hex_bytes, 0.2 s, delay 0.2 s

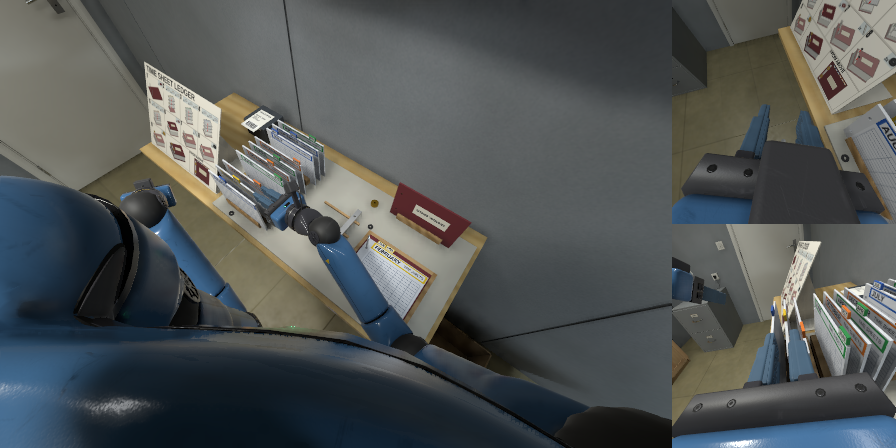R -199 550 413, -77 17 61, 62 1 78, 17. L -484 538 411, -51 58 64, 85 21 48, 36. Base. Head 17 60. Camera 741, 0 86 50, 100 0 0

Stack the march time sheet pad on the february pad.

74180587D800800800D2D8008008008008008009D0800800800800800
